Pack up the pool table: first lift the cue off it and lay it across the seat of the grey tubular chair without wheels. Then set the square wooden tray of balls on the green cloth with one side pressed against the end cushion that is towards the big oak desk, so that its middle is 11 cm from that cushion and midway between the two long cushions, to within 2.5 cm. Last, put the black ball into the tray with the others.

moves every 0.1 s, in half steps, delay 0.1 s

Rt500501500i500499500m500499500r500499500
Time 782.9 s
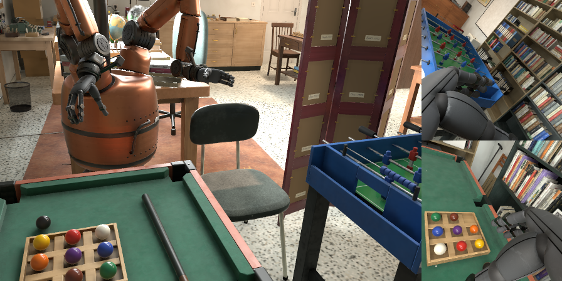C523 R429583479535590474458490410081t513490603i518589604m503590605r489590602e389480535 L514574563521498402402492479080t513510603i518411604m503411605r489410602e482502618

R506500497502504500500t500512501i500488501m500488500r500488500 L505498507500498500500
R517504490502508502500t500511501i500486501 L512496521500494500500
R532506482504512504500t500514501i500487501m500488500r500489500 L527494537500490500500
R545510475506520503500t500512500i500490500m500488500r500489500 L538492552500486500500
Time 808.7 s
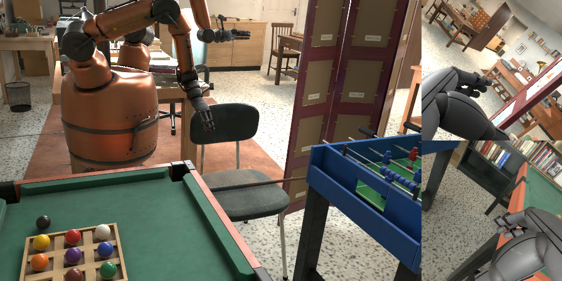C523 R505623574526596497526490404081t513490603i518589604m503589606r489590602e465515570 L550550705599498484484492402080t513510603i518411604m503411605r489410602e471483671

R464494401493508505500
R464498401493508505500
R464500401490508503500
R465500403490508503500
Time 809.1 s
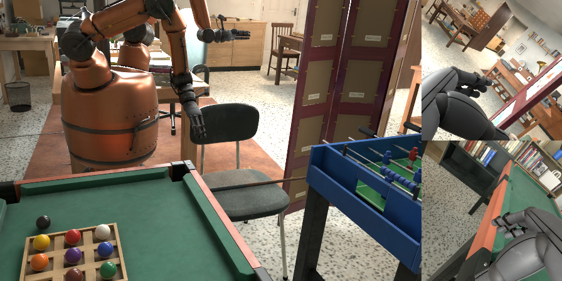C523 R497622552523597489521485403081t513490603i518589604m503589606r489590602e463512560 L550550705599498484484492402080t513510603i518411604m503411605r489410602e471483671

R465500403493508505500
R464498401493508505500
R464498401491508505500
R464498401490508503500e482502450
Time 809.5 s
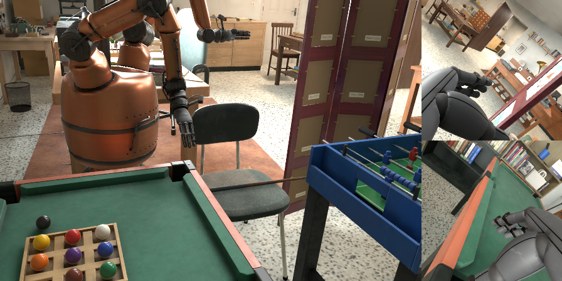C523 R489622527518597481515478404081t513490603i518589604m503589606r489590602e460511550 L550550705599498484484492402080t513510603i518411604m503411605r489410602e471483671

R462500402492508503500
R464500401493508505500
R464500401491506505500
R464498401491506505500
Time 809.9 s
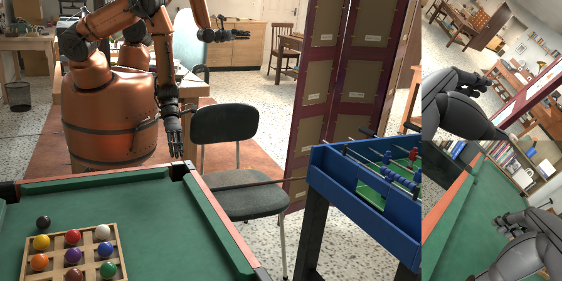C523 R482623507514596475511473404081t513490603i518589604m503589606r489590602e456512539 L550550705599498484484492402080t513510603i518411604m503411605r489410602e471483671

R464498401492508503500
R464498401492508503500
R465500403491508505500
R465502403491508505500
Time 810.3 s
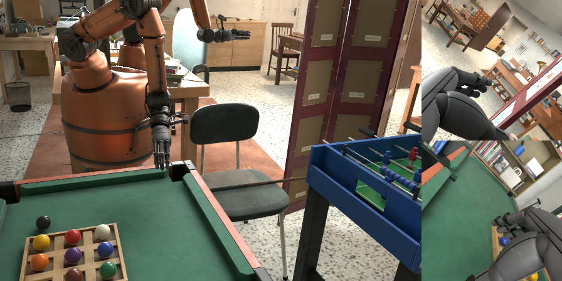C523 R475623485510594468507468406081t513490603i518589604m503589606r489590602e452514531 L549550705599498484484492402080t513510603i518411604m503411605r489410602e471483671

R465504403492506503500
R464504401492506503500
R464506401492506503500
R464510401492506503500
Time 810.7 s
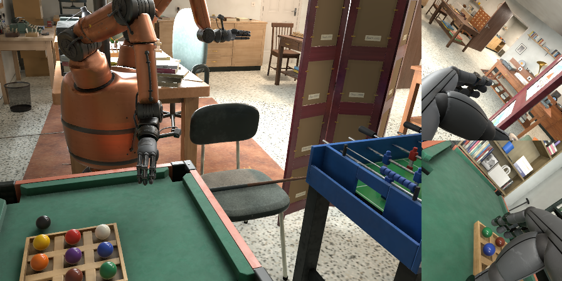C523 R468624463506592462503462407081t513490603i518589604m503589606r489590602e448519522 L550550705599498484484492402080t513510603i518411604m503411605r489410602e471483671

R465512403494506503500
R465514403494506503500
R465516403494504503500
R465518405494504503500
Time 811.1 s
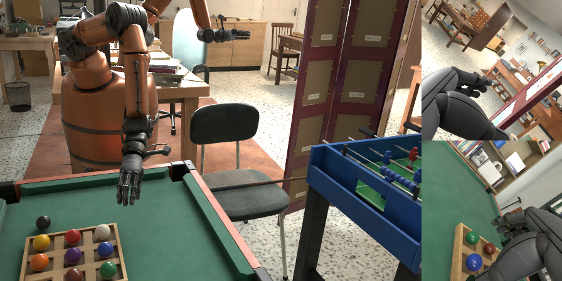C523 R460627441502591458500458409081t513490603i518589604m503589606r489590602e444528514 L550550705599498484484492402080t513510603i518411604m503411605r489410602e471483671

R467520409494504503500
R470520419496504502500
R476518432496502500500
R482512452496502500500
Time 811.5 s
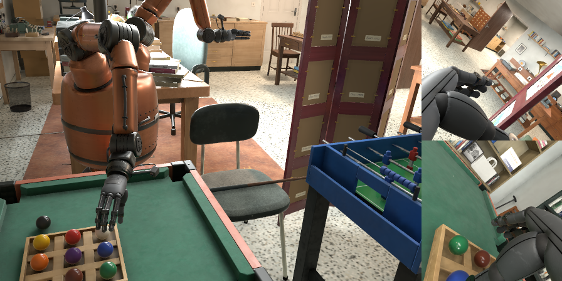C523 R454632422499590455498455411081t513490603i518589604m503589606r489590602e440540508 L550550705599498484484492402080t513510603i518411604m503411605r489410602e471483671

R488506467
R494502485
hold
hold
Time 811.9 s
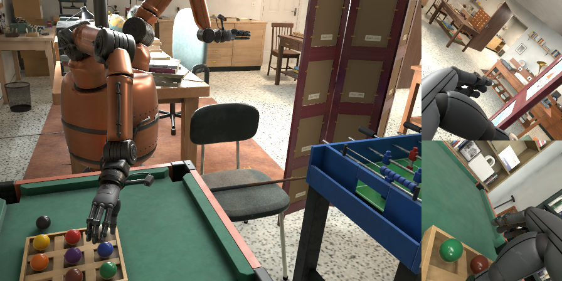C523 R452633418499589455497455411081t513490603i518589604m503589606r489590602e438543506 L550550705599498485484492402080t513510603i518411604m503411605r489410602e471483671

hold
hold
hold
R502500500
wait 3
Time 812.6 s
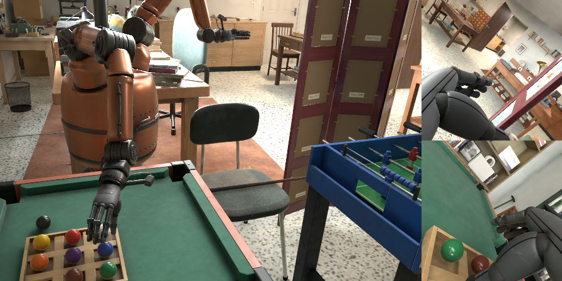C523 R453633418499589455497455411081t513490603i518589604m503589606r489590602e438543506 L550550705599498485484492402080t513510603i518411604m503411605r489410602e471483671

R500508502
R500518502
R500524502
R500524500
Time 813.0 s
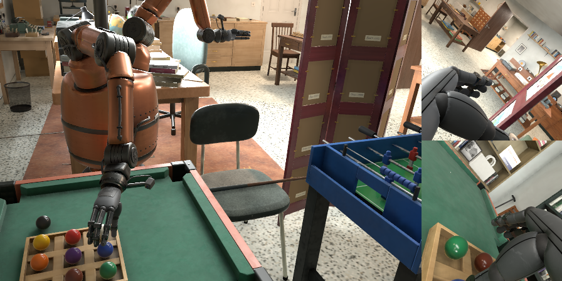C523 R453636418499589455497455411081t513490603i518589604m503589606r489590602e439546506 L550550705599498484484492402080t513510603i518411604m503411605r489410602e471483671

R500524502
R500524502
R500526502
R500524500
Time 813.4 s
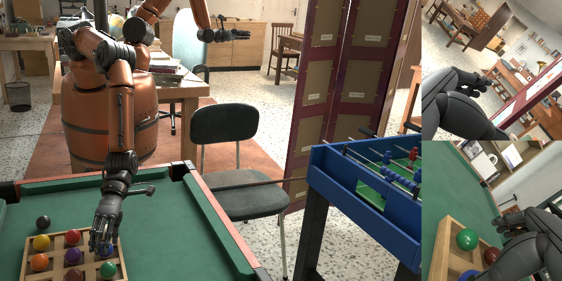C523 R453643419499589455497455411081t513490603i518589604m503589606r489590602e438552506 L550550705599498484484492402080t513510603i518411604m503411605r489410602e471483671

R500522502
R500518502
R500512502
hold
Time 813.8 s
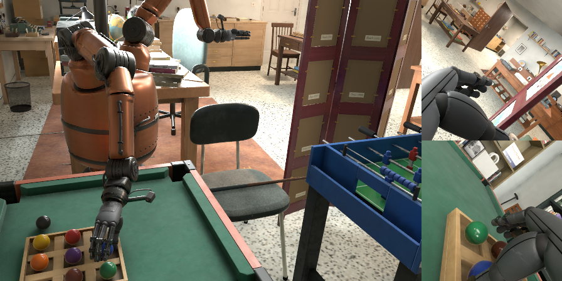C523 R453646419499589455497455411081t511490603i518589604m503589606r489590602e438556506 L549550705599498484484492402080t513510603i518411604m503411605r489410602e471483671

Rt502499500
hold
R502502502t503498500
R513502509
R528502515
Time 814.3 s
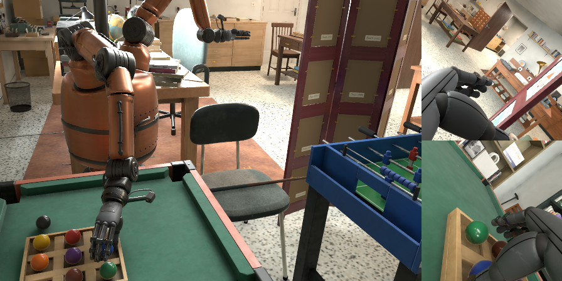C523 R453646419499589455497455411081t511491604i518589604m503589606r489590602e438556506 L549550705599498485484492402080t513510603i518411604m503411605r489410602e471483671

R539502522t505496499
R543502525t507495499
R545502527t508495499
R545502527t508494498
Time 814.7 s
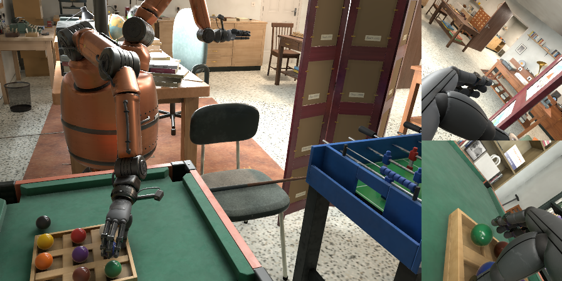C523 R461646424498589455498455411081t510492604i518589604m503589606r489590602e442555509 L549550705599498485484492402080t513510603i518411604m503411605r489410602e471483671

R541502523t508494498
R532500518t508494498
R515488510t509494498
R498474502t508495498
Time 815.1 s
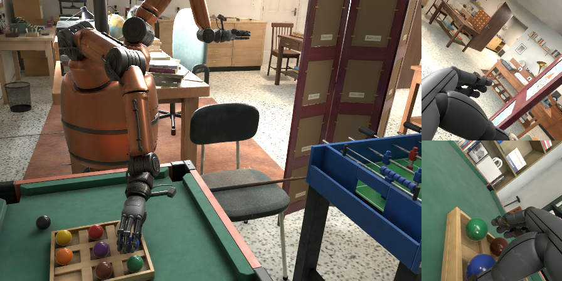C523 R467645427498589455498455411081t515488603i518589604m503589606r489590602e445555512 L550550705599498485484492402080t513510603i518411604m503411605r489410602e471483671

R492456499t506497499
R492448503
R477454511t498502501
R452468520t493504501
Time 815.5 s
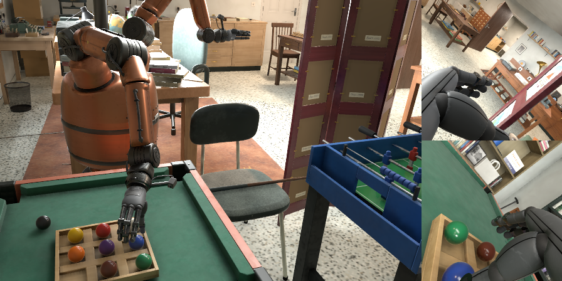C523 R465636428499589454498454411081t521485602i518589604m503589606r489590602e445544512 L550550705599498485484492402080t513510603i518411604m503411605r489410602e471483671

R431484528t492504501
R417496534
R421500533
R435500530
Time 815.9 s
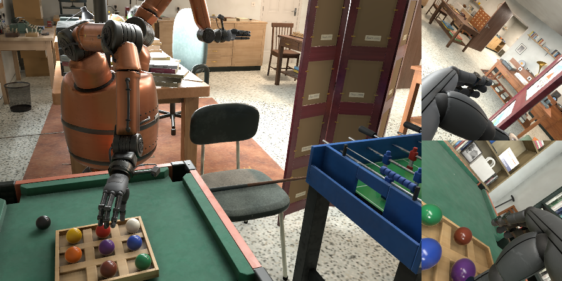C523 R450633434499589454498454411081t513490603i518589604m503589606r489590602e441535509 L550550705599498484484492402080t513510603i518411604m503411605r489410602e471483671

R452500522
R469502514
R485500506
hold
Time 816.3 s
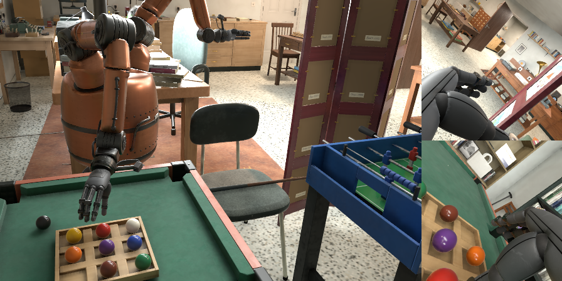C523 R441634438499589455498455411081t512490603i518589604m503589606r489590602e438533508 L550550705599498485484492402080t513510603i518411604m503411605r489410602e471483671

hold
hold
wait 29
R500512500
R502524502
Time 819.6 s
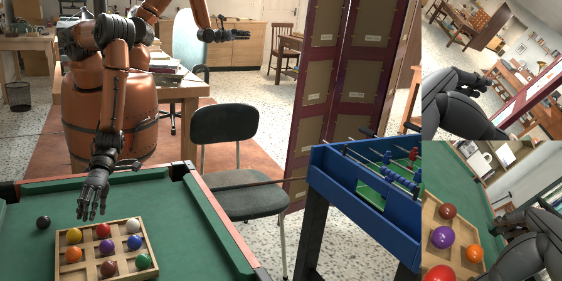C523 R440634438499589455498455411081t512490603i518589604m503589606r489590602e438534508 L550550705599498484484492402080t513510603i518411604m503411605r489410602e471483671

R502528504
R502528504
R502528502
R502528502
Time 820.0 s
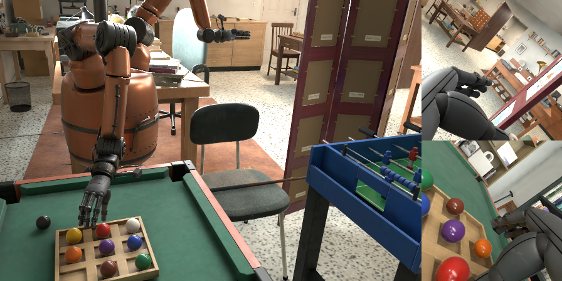C523 R441641439499589455497455411081t512490603i518589604m503589606r489590602e439540507 L550550705599498484484492402080t513510603i518411604m503411605r489410602e471483671

R502526502
R502524502
R500514502
hold
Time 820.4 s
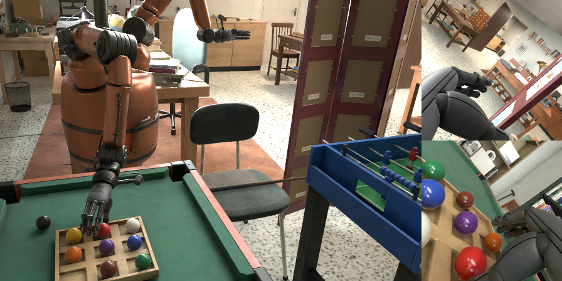C523 R441646439499589454497454411081t512490603i518589604m503589606r489590602e440545507 L550550705599498485484492402080t513510603i518411604m503411605r489410602e471483671

Rt500499500
hold
hold
R497502510t500498499
R496500521
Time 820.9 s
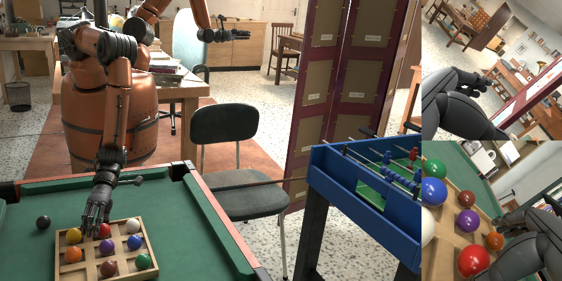C523 R441646440499589455497455411081t513493604i518589604m503589606r489590602e440544507 L550550705599498485484492402080t513510603i518411604m503411605r489410602e471483671

R495500527t499495498
R494500533
R491500543t498491497
R490502554
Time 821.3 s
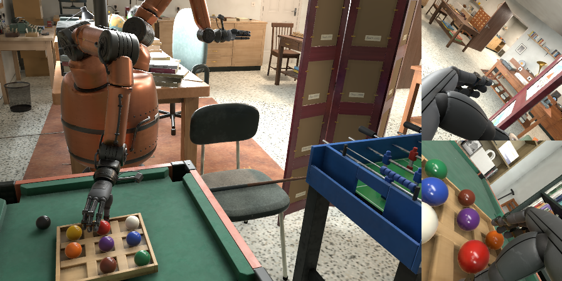C523 R440645446499589454497454411081t514494604i518589604m503589606r489590602e441543508 L550550705599498485484492402080t513510603i518411604m503411605r489410602e471483671

R487502560
R483502564t498494498
R482502567
R482502567t498495498
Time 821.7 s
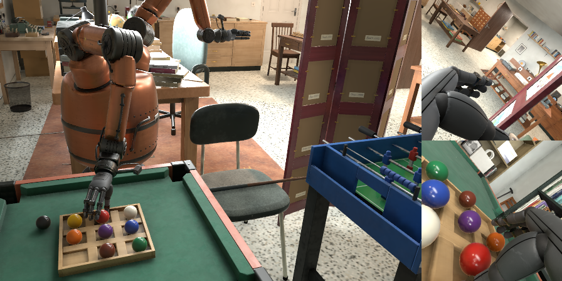C523 R436645459499589454497454411081t514493604i518589604m503589606r489590602e443542510 L550550705599498485484492402080t513510603i518411604m503411605r489410602e471483671

R482502567t498495498
R482502567t498495498
R482502567t498495499
R479502565t498495499
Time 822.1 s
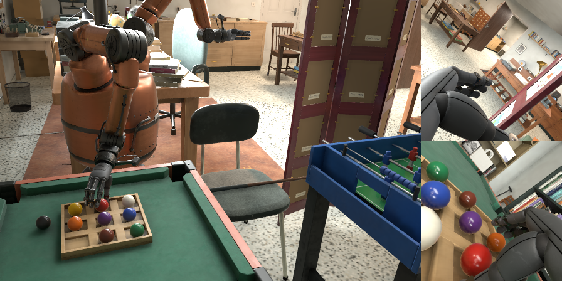C523 R431645474499589454497454411081t513494604i518589604m503589606r489590602e446543513 L550550705599498485484492402080t513510603i518411604m503411605r489410602e471483671

R479504565t498496499
R482502567
R481502565
R483502560
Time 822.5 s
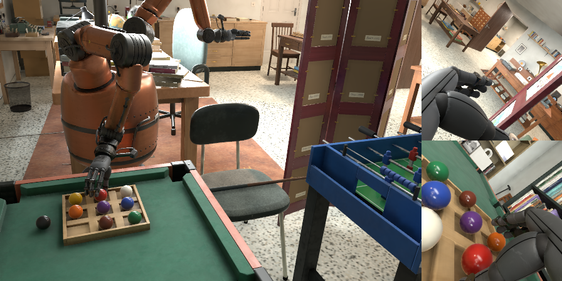C523 R428645486499589454497454411080t513497604i518589604m503589606r489590602e449546515 L550550705599498485484492402080t513510603i518411604m503411605r489410602e471483671

R487502548e505522505
R490502535
R491502529t499494498
R491502527t499495498
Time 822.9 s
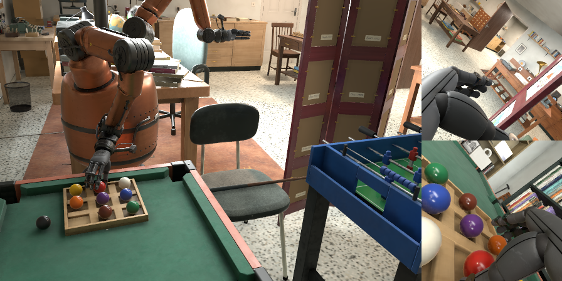C523 R425645494499589455497455411079t513497604i518589604m503589606r489590602e450549516 L550550705599498485484492402080t513510603i518411604m503411605r489410602e471483671

R493502523t499495499
R492502521t498494499
R494502517
R497502508
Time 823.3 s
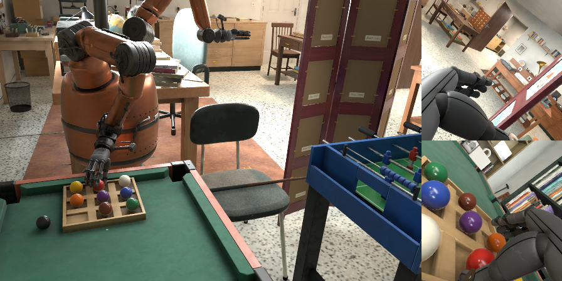C523 R424645497499589454497454411072t516505605i518589604m503589606r489590602e451551517 L550550705599498485484492402080t513510603i518411604m503411605r489410602e471483671

R502500496t495488498
R506496483
R504478485t496490498
R501458490t498494498
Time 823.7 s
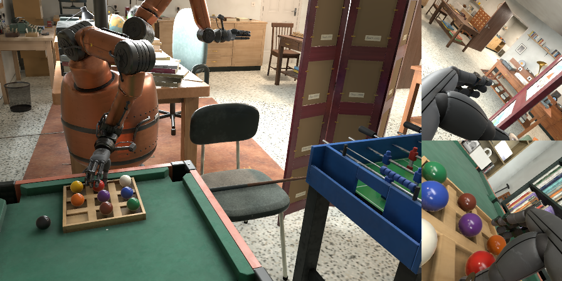C523 R425644495498589455497455411081t512494604i518589604m503589606r489590602e450548516 L550550705599498484484492402080t513510603i518411604m503411605r489410602e471483671

R497448490t500496499
R490448483502498500500t501496500
R471464459506494501500t501498500
R452484435508490503500t501499500
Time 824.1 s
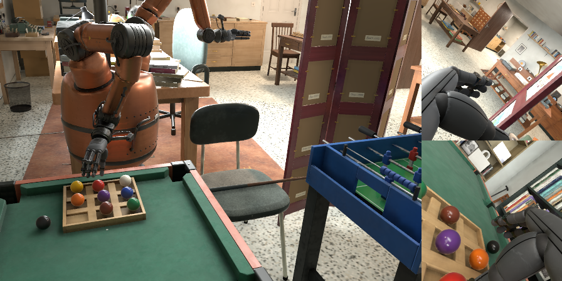C523 R422634490499590457500457410081t512489603i518589604m503589606r489590602e446536514 L550550705599498485484492402080t513510603i518411604m503411605r489410602e471483671

R444494420510488503500
R442496414510486503500
R440496416510486503500
R440496420510488503500
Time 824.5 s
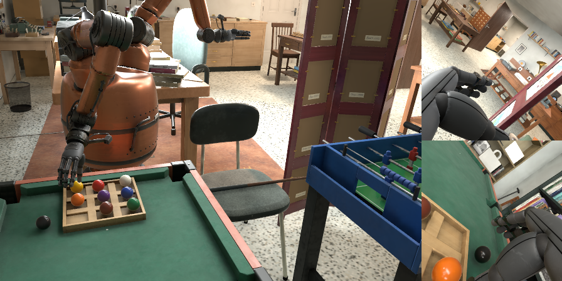C523 R408633469501594465511465407081t513490603i518589604m503589606r489590602e434531505 L550550705599498484484492402080t513510603i518411604m503411605r489410602e471483671

R447496430510490503500
R457496441508490503500
R469498457506494501500
R479498472504496502500
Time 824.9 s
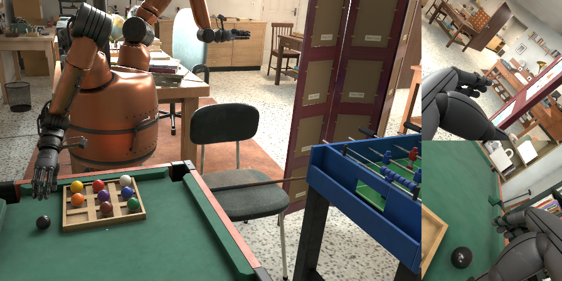C523 R401633458501595470517470406081t513490603i518589604m503589606r489590602e424528501 L549550705599498484484492402080t513510603i518411604m503411605r489410602e471483671

R490498487
hold
hold
R500500500
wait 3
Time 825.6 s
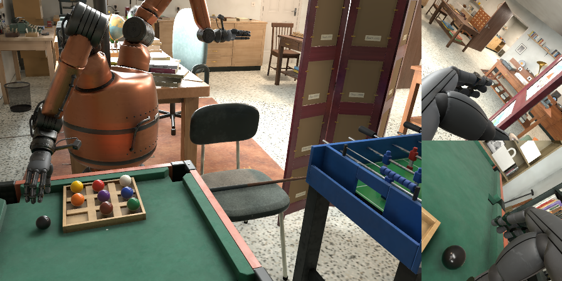C523 R399633457501596471518471406081t513490603i518589604m503589606r489590602e423528500 L550550705599498485484492402080t513510603i518411604m503411605r489410602e471483671

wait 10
Rr500497501
Ri501500500m501500499r500478500
Ri502500500m502500499r501450483
Rm502500500r502448461
Rr503468456
Rr502491469
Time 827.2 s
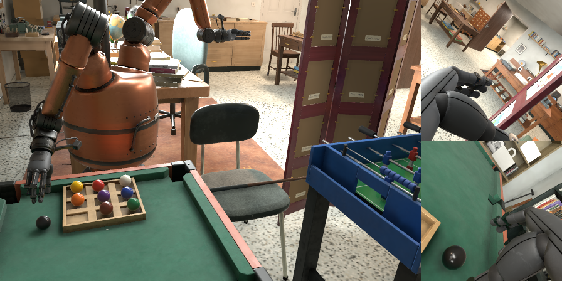C523 R399633457501596471518471406081t513490603i520588605m505589605r491534569e423528500 L550550705599498485484492402080t513510603i518411604m503411605r489410602e471483671

Rr500499489
Rr500500496
Rr500500498
hold
hold
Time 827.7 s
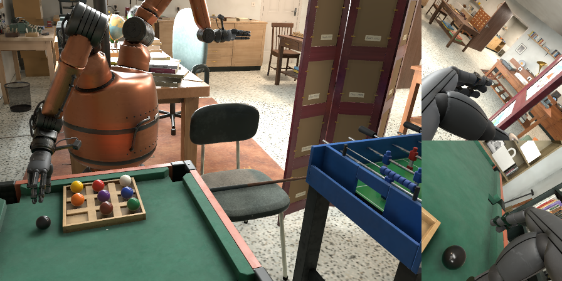C523 R399633457501596471518471406081t513490603i520588605m505589605r492534556e423528500 L550550705599498485484492402080t513510603i518411604m503411605r489410602e471483671

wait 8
R502516498t500517502i500488501m500488500
R505532495
R505540491i500489500m500489500
R503540490t500504500i500494499
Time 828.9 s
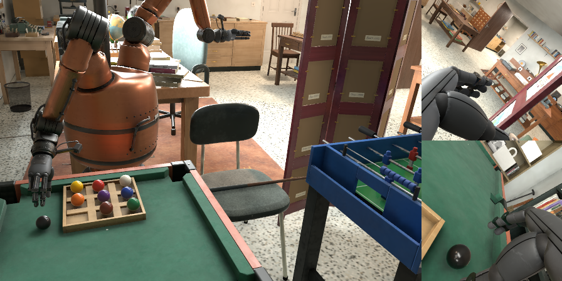C523 R400637456501596471518471406062t513503605i520577606m505579605r492534556e423533499 L550550705599498484484492402080t513510603i518411604m503411605r489410602e471483671

R501538492t500502500i500497500m500495500
R501534492t500502500i500501500m500499500
R499532492t500509499i500499500m500497499r500500499
R501526492t500501500m500497500r499500500
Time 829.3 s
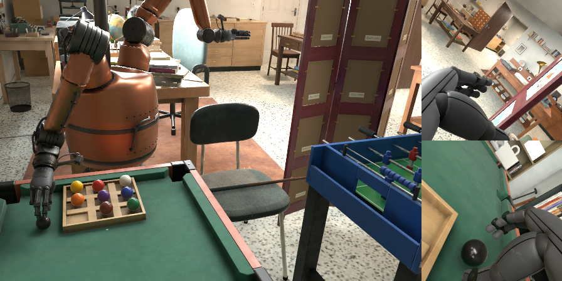C523 R401646454501596471518471406055t513507605i520574606m505575605r492534556e423541498 L550550705599498484484492402080t513510603i518411604m503411605r489410602e471483671

R500514496t500508500i500495500m500494500r500500499
R498504500t500496500i500499500m500499500r500500501
hold
hold
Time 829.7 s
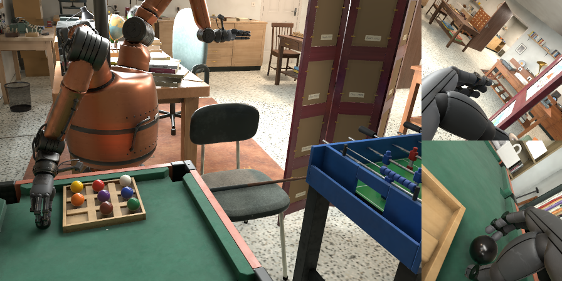C523 R401649453501596471518471406048t513511605i520571605m505571605r492534555e423543497 L550550705599498485484492402080t513510603i518411604m503411605r489410602e471483671

R499500494
R499502492t500505500i500495500m500495500r500500499
Rt500505500
Rt500505500
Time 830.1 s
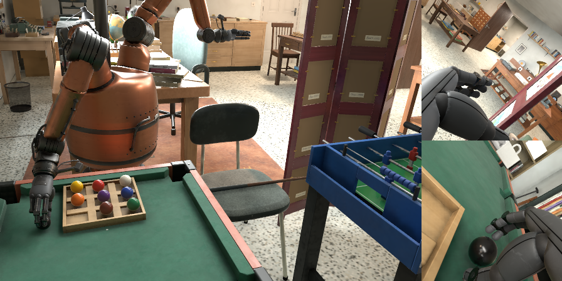C523 R401649452501596471518471406046t513510605i520568605m505569605r492534555e422543497 L550550705599498484484492402080t513510603i518411604m503411605r489410602e471483671

Rt500504500i500495500m500495500
Rt500504500i500495500m500495500
Rt500504500i500495500m500495500
Rt500504500i500495500m500495500
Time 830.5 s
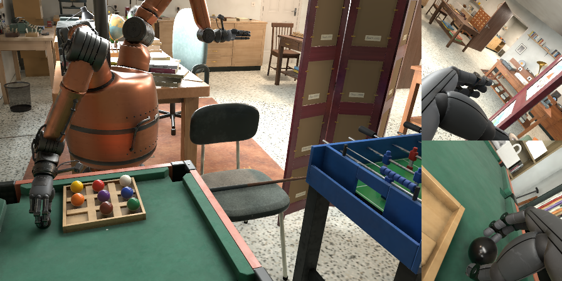C523 R401649452501596471518471406036t513515605i520563605m505563605r492534555e422543497 L550550705599498485484492402080t513510603i518411604m503411605r489410602e471483671

Rt500504500i500495500m500495500
Rt500499500i500495500m501500500
Rt500503499i500498499m500499499
Rt500510498i500497499m500496499r500500499
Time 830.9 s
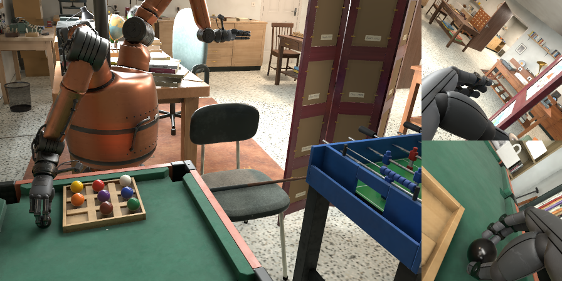C523 R401649452501596471518471406034t513514605i520559606m505562605r492534555e422543497 L550550705599498485484492402080t513510603i518411604m503411605r489410602e471483671

Rt501514498i499496499m500494499r500500497
R498498498
R498486498i499495499m500492498
R500472500r500500498
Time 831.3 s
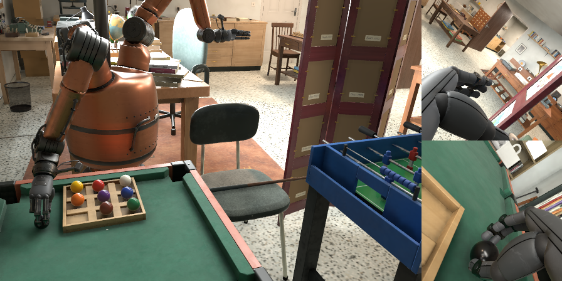C523 R400648452501596471518471406018t514526603i519555605m505557604r492534552e422542497 L550550705599498485484492402080t513510603i518411604m503411605r489410602e471483671

R500460502t500505499i500495499m500495499r500500498e509464507
R500454502t499498501i501499501m500498501r500500503
R502470500t499498502i501499501r500500504
Rt499499502i501499502m500498502
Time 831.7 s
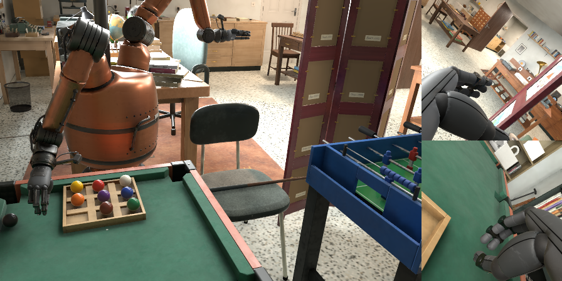C523 R400640452501596470518471406012t514528603i519552605m505553604r492533553e423535499 L550550705599498485484492402080t513510603i518411604m503411605r489410602e472483671

Rt499502501i500497501m500497501
Rt500504500i500495500m500496500
Rt500505500i500493500m500494500
Rt500505500i500493500m500495500
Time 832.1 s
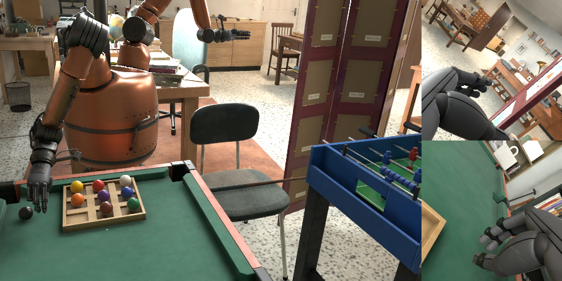C523 R401640452501596471518471406008t513529604i520549606m505550605r492534555e423535499 L550550705599498484484492402080t513510603i518411604m503411605r489410602e472483671

Rt500505500i500493500m500495500
Rt500505500m500495500
Rt500503499m500499499
Rt501509497i499495498m500495498r500500499
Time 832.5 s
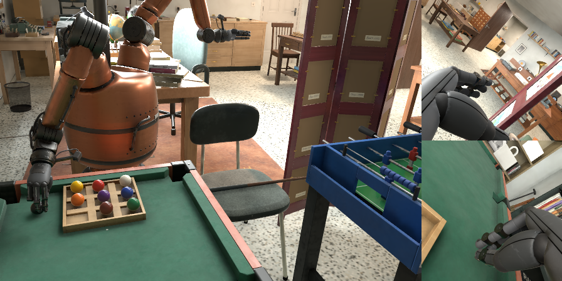C523 R401640452501596471518471406000t513534605i520542605m505544606r492534555e423535499 L550550705599498485484492402080t513510603i518411604m503411605r489410602e472483671

Rt501511496m500495497r500500497
Rt500505499i499499500m500498500
Rt501504499
Rr500501498
